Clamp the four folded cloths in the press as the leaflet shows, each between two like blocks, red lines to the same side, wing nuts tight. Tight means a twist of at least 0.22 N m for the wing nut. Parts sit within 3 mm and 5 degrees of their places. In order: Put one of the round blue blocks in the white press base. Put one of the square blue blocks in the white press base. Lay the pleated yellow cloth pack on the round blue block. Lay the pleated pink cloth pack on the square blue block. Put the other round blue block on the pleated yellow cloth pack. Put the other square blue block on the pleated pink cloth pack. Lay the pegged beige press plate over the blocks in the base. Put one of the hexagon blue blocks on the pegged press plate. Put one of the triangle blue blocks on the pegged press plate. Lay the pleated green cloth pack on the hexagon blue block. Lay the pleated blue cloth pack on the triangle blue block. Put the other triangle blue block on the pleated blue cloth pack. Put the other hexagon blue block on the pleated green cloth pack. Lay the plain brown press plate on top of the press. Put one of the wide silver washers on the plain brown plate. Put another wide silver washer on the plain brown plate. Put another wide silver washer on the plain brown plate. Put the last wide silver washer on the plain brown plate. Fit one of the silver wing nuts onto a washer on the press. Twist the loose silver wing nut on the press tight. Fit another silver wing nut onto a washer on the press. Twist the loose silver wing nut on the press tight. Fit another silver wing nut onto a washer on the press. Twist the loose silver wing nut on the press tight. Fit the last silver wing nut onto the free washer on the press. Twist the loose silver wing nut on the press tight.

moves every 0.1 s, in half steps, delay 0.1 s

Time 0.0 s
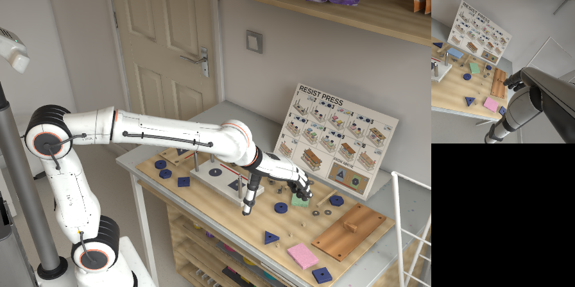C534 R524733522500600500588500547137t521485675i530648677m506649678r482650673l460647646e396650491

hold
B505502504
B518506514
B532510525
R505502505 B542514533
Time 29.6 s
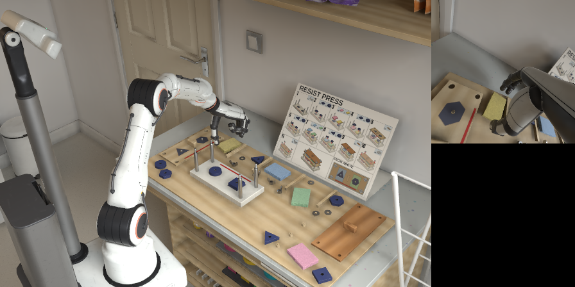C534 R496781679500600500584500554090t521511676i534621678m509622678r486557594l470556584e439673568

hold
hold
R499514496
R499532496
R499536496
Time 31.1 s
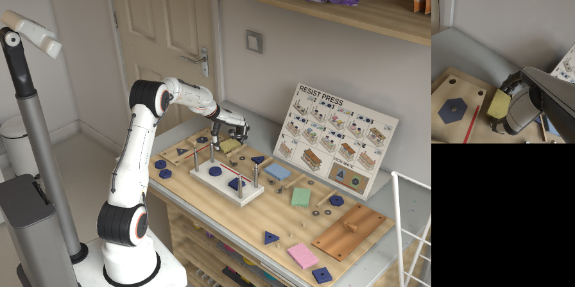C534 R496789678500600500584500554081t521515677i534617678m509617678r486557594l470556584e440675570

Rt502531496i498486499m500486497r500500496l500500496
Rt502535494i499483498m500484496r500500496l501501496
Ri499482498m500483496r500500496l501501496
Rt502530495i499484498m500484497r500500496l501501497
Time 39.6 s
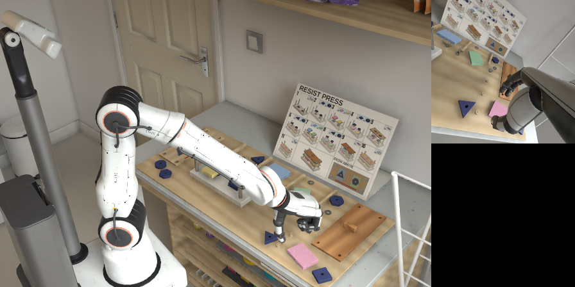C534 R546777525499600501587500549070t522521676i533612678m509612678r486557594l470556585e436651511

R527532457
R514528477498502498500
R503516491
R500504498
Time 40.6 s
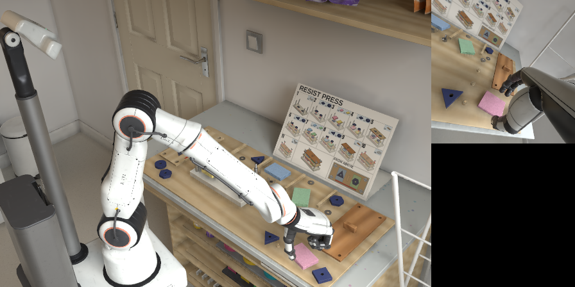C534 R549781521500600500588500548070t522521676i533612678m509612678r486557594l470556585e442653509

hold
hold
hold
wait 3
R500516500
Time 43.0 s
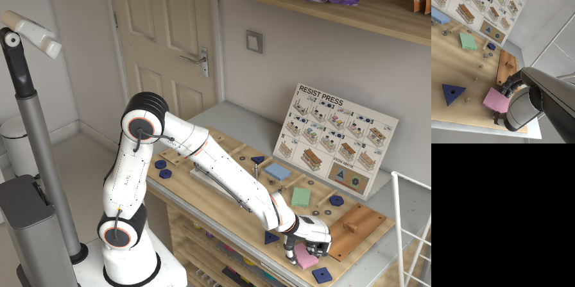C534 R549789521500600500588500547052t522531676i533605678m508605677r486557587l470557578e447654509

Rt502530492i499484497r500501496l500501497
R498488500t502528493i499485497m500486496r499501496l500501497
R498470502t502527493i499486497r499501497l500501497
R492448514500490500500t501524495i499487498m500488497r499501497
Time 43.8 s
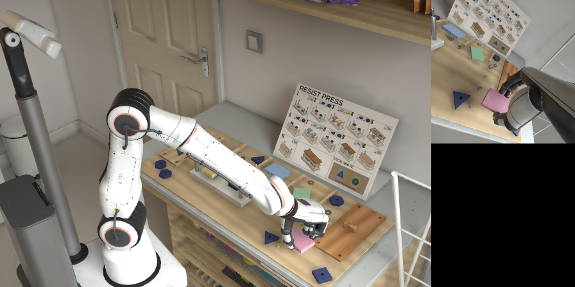C534 R543773533501600499573500568052t521531676i534604678m509604677r486560579l469560572e436651511

R451462592500452502500
R451462592502452502500t502523495i499489498
R449462592503452504500
R451462592503452504500
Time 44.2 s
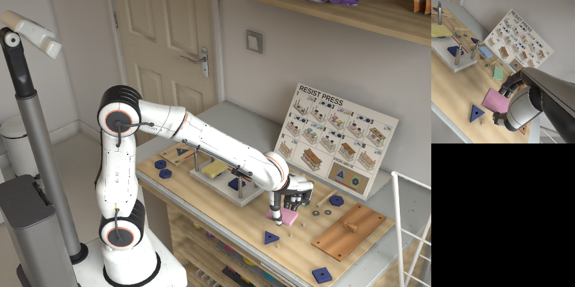C534 R534766551502600499548500588053t521531676i534604678m509604677r486561579l469560572e432651513

R451462592503452504500
R451462592503452504500
R451462592502452502500
R451464592502454502500
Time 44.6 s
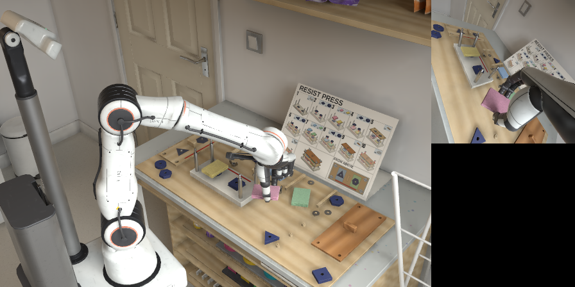C534 R522757573502600499510501600053t521531676i534604678m509604677r486561579l469560572e432651515

R449466594503452504500
R449476594503452504500
R450488596503452504500
R449502594503454504500
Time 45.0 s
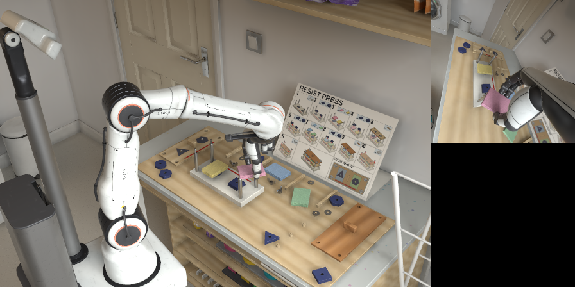C534 R513752591501600499479502598053t521531676i534604678m509604677r486561579l469560572e437652520

R451518592502454502500
R458546576502452502500
R474578547502452502500
R487594520503460504500
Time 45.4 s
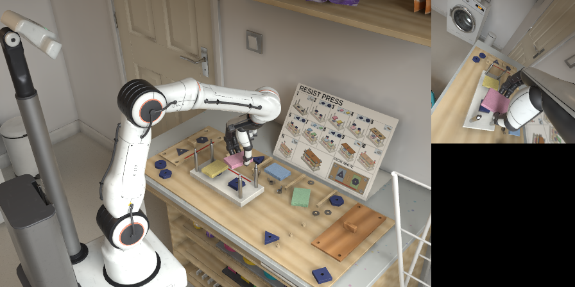C534 R504761609502600498442502581053t521531676i534604678m509604677r486561579l469560572e448657532

R495588507502472502500
R498568498502484502500
R497546496
R500524498
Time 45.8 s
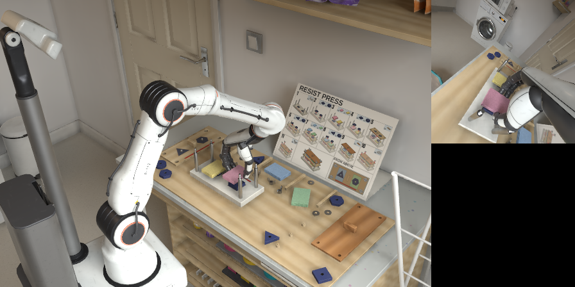C534 R503776610500600499431501572053t521531676i534604678m509604677r486561579l469560572e456662538

R500508498
hold
hold
hold
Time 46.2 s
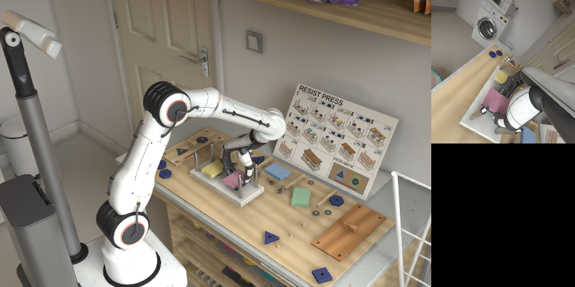C534 R503778610500600500431501573053t521531676i534604678m509604677r486561579l469560572e457662538

hold
hold
R499498496
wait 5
Rt503523495m499489497
hold
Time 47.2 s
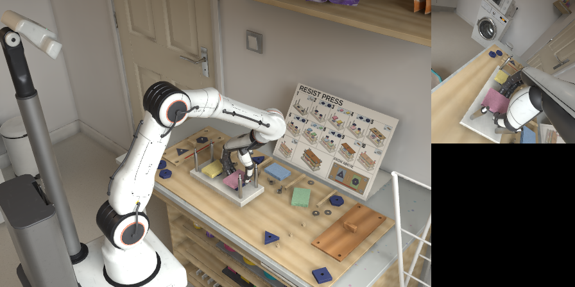C534 R503778610500600500431501573053t522531676i534604678m509604677r486561579l469560572e457662538

hold
R500500498
R500504498500502500500
R500508498
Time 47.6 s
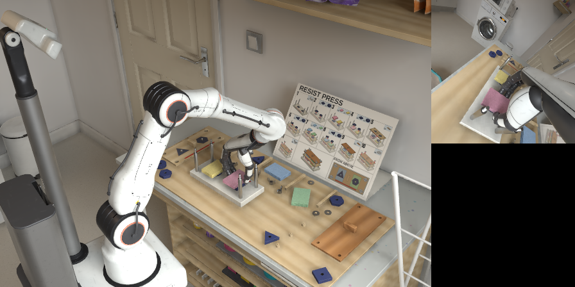C534 R503778610500600500431501573053t522531676i534604678m509604677r486561579l469560572e457662538

R497510496502502500500
R499508496
R500506498
R500504498
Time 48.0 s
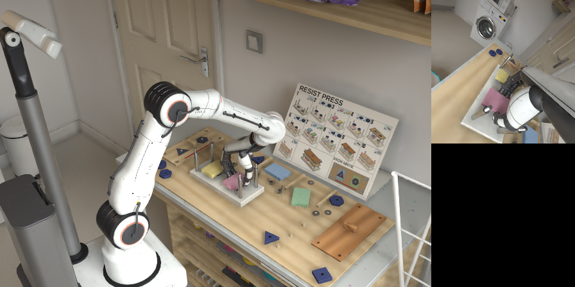C534 R503781610500600500432500574053t523530676i534604678m509604677r486561579l469560572e457663538

R500498498
hold
hold
R498498498
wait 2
Rt501516497i499492499m500493498
Rt500504500i500498500m500498500
R500498498t500499500i500501500m500501500
Rt500499500i500501500m500501500
R500498498t500499500i500502500m500502500
R500494498t500498500i500502500m500502500
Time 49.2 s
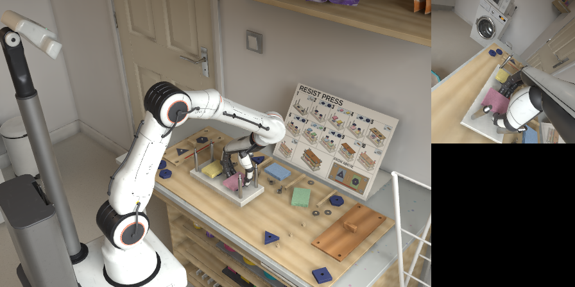C534 R503780610500600500432500574057t522528677i534606678m509606678r486561579l469560572e457662538

R500484498t500498500i500503500m500503500
R500476498t500498500i500501500m500501500r500500501l500500501
R497474496t500498500r500499502l500499502
R497480496t499498500r500497509l501497508
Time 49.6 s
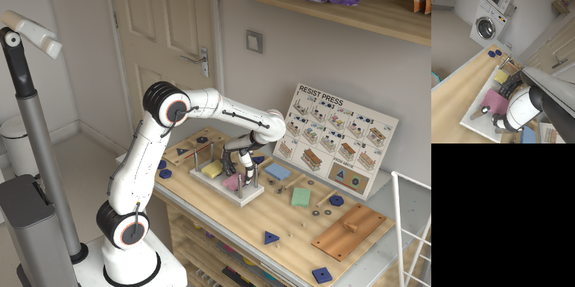C534 R503776610500600500432500574061t522526677i534608678m509608678r486560580l469559573e456661537

R500488498t499499500r500498506l501498505
Rl501498507
Rr500498505l501499506
hold
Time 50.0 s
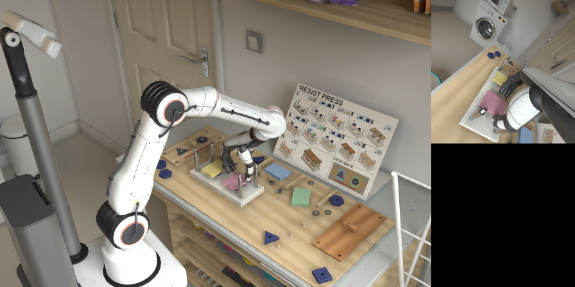C534 R504775610500600500432500574062t522525677i534608678m509608678r486558587l469556580e455661537

R496496499t500503500i500497500m500497500r500500506
R490480502500496500500t500504500i500498500m500499500
R479462510500492500500t500511498i499495499m500495499r500501499l500500498
R452450525500486500500t500502500i500498500m500499500r500500501l500499500
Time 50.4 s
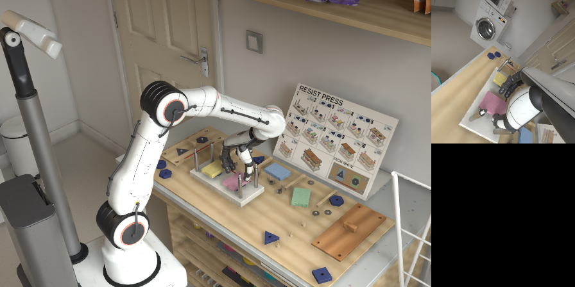C534 R502772611500600500431500572057t522528677i534606678m509606678r486557593l470556584e454660536

R423446538500482500500t500498500i501500500
R407444549500480500500i501502501
R401446552498478500500i500501500
R399448552498478502500
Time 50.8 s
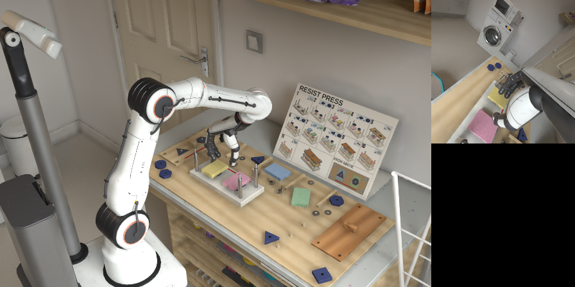C534 R486761620501600500422501562056t521528676i534605678m509605678r486557594l470555584e444657537

R401452550500480502500
R395468553500478502500
R392486555500478502500
R394508555500484502500
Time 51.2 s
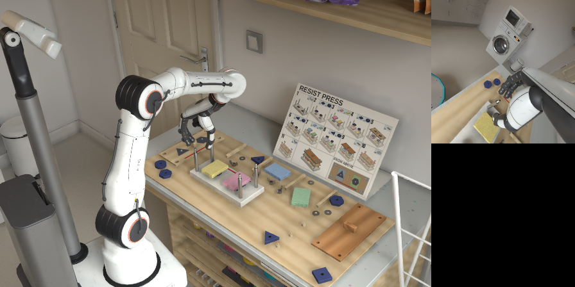C534 R463753632502600499412502548056t521528676i534605678m509605678r486557594l470555584e438657540

R394522555503488504500
R394530555
R397536552
R414556543
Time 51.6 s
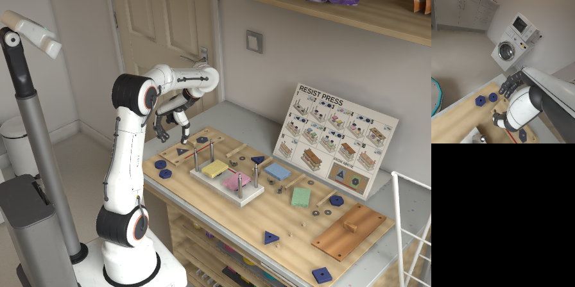C534 R440758645501600499409502541056t521528676i534605678m509605678r486557594l470555584e434659548

R434578532
R464584516
R489580504
R500562498
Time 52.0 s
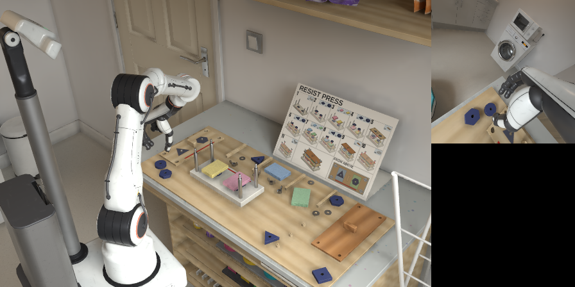C534 R428774651501600499409501541056t521528676i534605678m509605678r486557594l470555584e433663556

R504542497
R504518497
R502506498
hold
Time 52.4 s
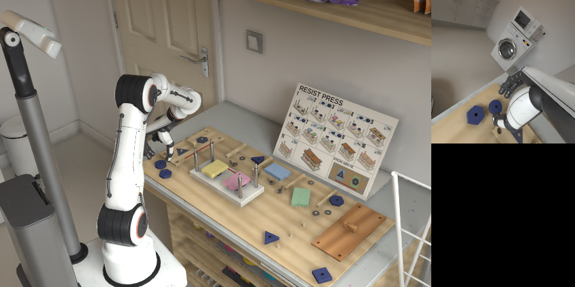C534 R428782651500600500409500541056t521528676i534605678m509605678r486557594l470555584e434664558

R500498498
hold
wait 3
R502516498
R502532498
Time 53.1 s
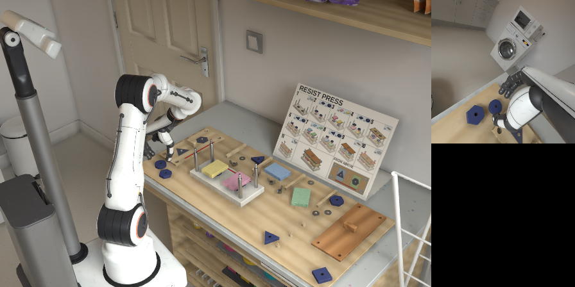C534 R428783651500600500409500542056t521528676i534605678m509605678r486557594l470555584e434664558

R502534498
R501524496
R501512496
hold
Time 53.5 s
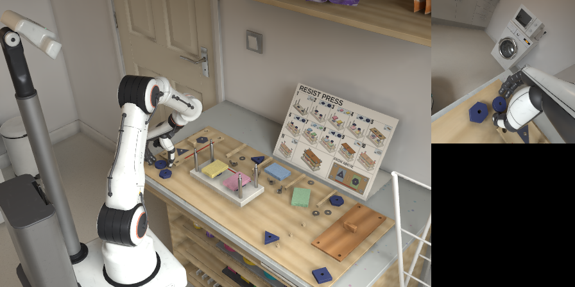C534 R429789651500600500409500542056t522528676i534605678m509605678r486557594l470555584e435666561

R500500498
hold
Rt500502500i500497500m500498500
Rt500508500i500492500m500492500
Rt500501500i500499500m501500500
Rt500506499i499497499m500498499r500500498l501501499
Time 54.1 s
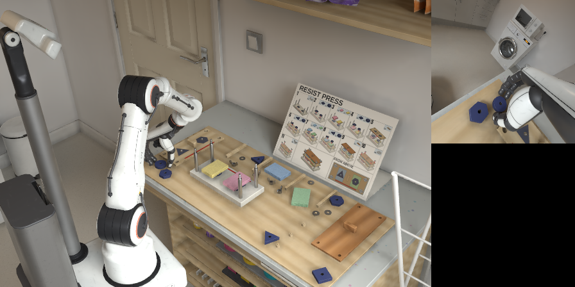C534 R429789651500600500409500542048t522531676i534601678m509600678r486557594l470555584e435666561

Rt500512498i499495499m500496499r500500496l501501497
Rt501515498i499493499m499493499r500500496l501501496
Rr500500496l501501496
Ri500493499m500495499r500500496l501501496
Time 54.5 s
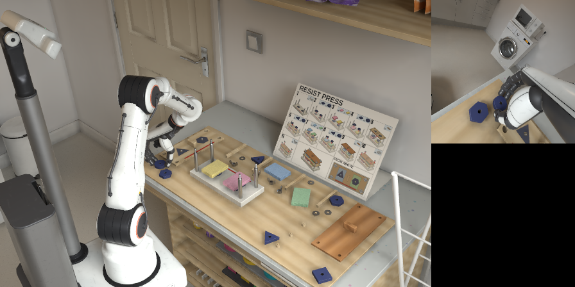C534 R429789651500600500409500542040t522538676i533599678m508598677r486557589l470556580e435666561

Rt501509498m500494499r499500496
Rt501510498r499501496l500501497
Ri499493499r500501496l500501497
R500496498t501511498m500494498r500501496l500501497
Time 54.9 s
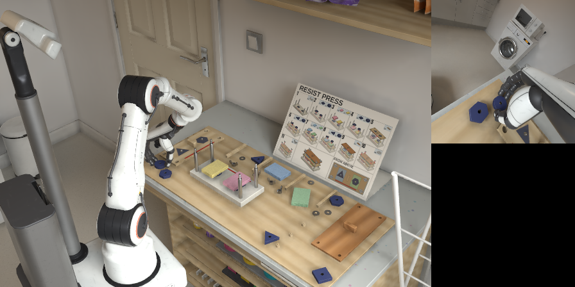C534 R429789651500600500409500542039t522538676i534598678m509597678r486558584l470558576e435666561

R500480498r500501496l500501497
R502458498
R515432491500506500500r499502498l500501498
R532416484500510500500
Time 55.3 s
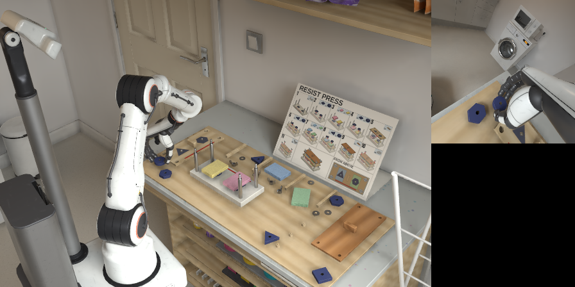C534 R430781651500600500410500543039t522537676i534597678m509597677r486559580l469559573e434663556

R551414477500512500500
R564420473498514500500m500495499r500502499
R572424469498514500500
R575426467498514500500
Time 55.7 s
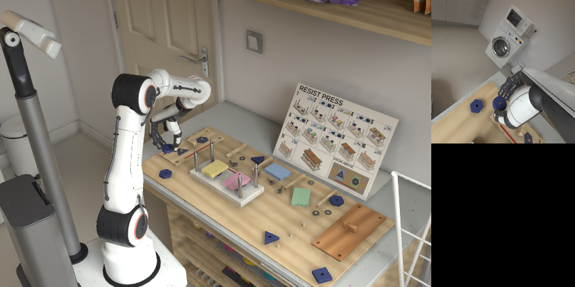C534 R445761644500600501415499553039t522537676i534597678m509597678r486561579l469559572e435658545

R577434466498514498500
R583444465498514498500
R591464462498514498500
R598484459498514498500
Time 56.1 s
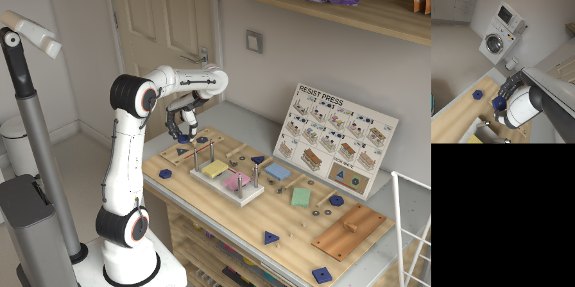C534 R463751637500600501421500562039t522537676i534597678m509597678r486561579l469559572e437656538

R598502459498514500500
R594518459498514500500
R573548467498514498500
R549576477500512498500
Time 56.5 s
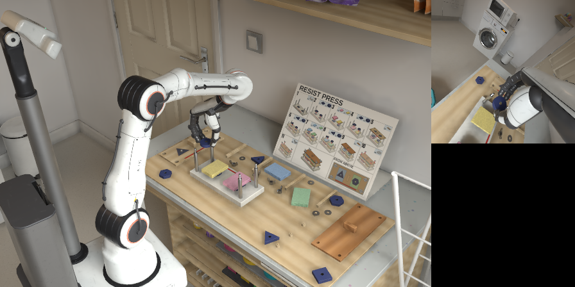C534 R480756630500600500427499569039t522537676i534597678m509597678r486561579l469559572e443657538

R524586488500510498500
R507576495500508498500
R500556498
R498534498
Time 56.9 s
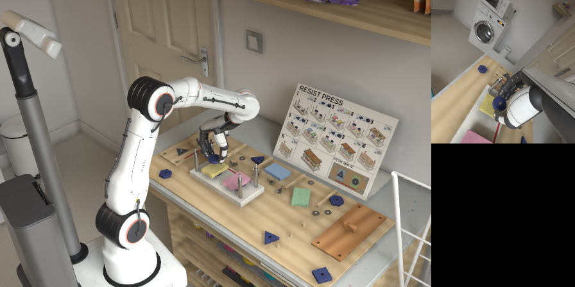C534 R483772629499600500432500573039t522537676i534597678m509597678r486561579l469559572e447659541

R497516496
hold
R500498498
R500498498500500498500
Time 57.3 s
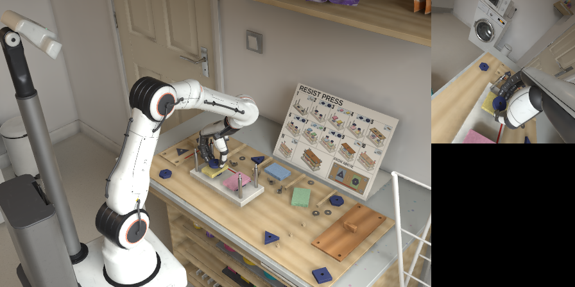C534 R483774629500600500431500573039t522537676i534597678m509597678r486561579l469559572e448660542

R500498498
hold
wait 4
R500500498
R500504498
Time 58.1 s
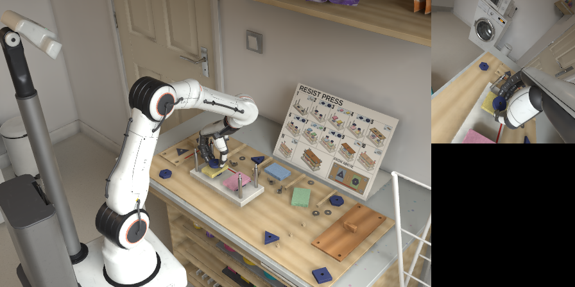C534 R483774629501600500431501573039t522537676i534597678m509597678r486561579l469559572e448660542

R500508498
R500508498
R500508498
R497508496
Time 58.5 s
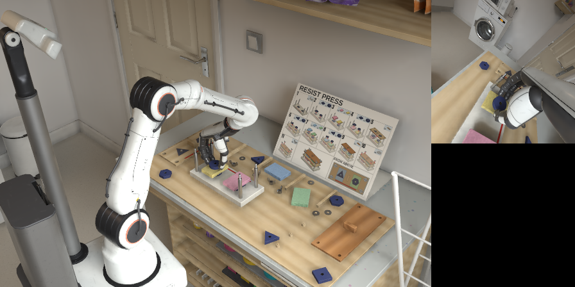C534 R483777629501600500431501573039t522537676i534597678m509597678r486561579l469559572e448660543

R497506496
R500498498
hold
hold
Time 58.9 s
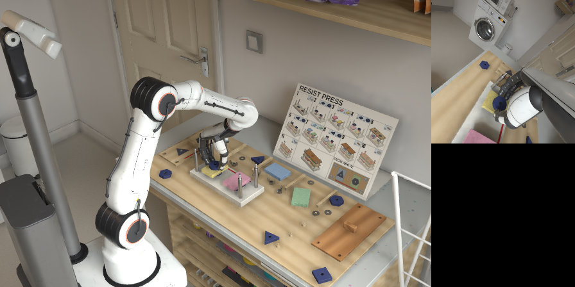C534 R483777629501600500431501573039t522537676i534597678m509597678r486561579l469559572e448660543

R499498496
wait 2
Rt501510498i499495499m500496499
Rt500504500i500498500m500498500
R500496498t500499500i500501500m500501500
Rt500499500i500501500m500501500
Rt500498500i500502500m500502500
